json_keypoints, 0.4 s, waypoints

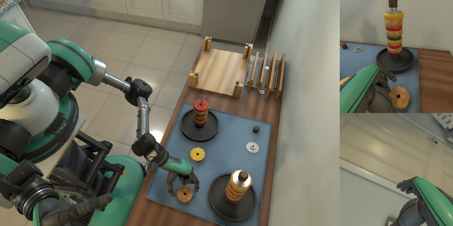R 505 -250 460, 93 32 17, 34 -93 -11, 96, tips 15 -12 123, 21 106 124, 4 106 125, -13 107 122, -28 104 102. L 562 -22 44, 28 -49 -82, -87 -49 0, 43, tips 15 -7 124, 15 -86 125, 6 -44 74, -10 -40 66, -21 -39 60. Base. Camera 641 -253 855, -24 53 -82, 94 34 -6
{"right": {"points": [393.2, -288.4, 439.4, 485.2, -195.8, 466.5, 524.7, -304.1, 454.1], "thumb": [14.9, -12.0, 123.1], "index": [21.1, 105.7, 124.2], "middle": [4.0, 106.3, 125.3], "ring": [-12.5, 106.7, 121.6], "little": [-28.1, 104.4, 102.2]}, "left": {"points": [528.9, 36.9, 143.4, 534.8, -37.9, 44.5, 589.9, -6.7, 44.4], "thumb": [15.3, -6.5, 123.9], "index": [15.4, -86.2, 125.2], "middle": [6.4, -43.6, 74.0], "ring": [-10.1, -40.3, 65.9], "little": [-21.3, -38.6, 60.1]}, "base": [0.0, 0.0, 0.000]}

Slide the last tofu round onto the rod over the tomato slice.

{"right": {"points": [392.8, -287.9, 439.1, 485.0, -195.5, 466.1, 524.4, -303.8, 453.1]}, "left": {"points": [528.9, 36.8, 119.4, 534.9, -37.9, 20.5, 589.8, -6.7, 20.5], "thumb": [15.2, -6.6, 123.9], "index": [15.4, -86.4, 125.2], "middle": [6.4, -43.7, 73.7], "ring": [-10.2, -40.6, 65.3], "little": [-21.0, -38.6, 60.1]}, "base": [0.2, -0.1, -0.001]}
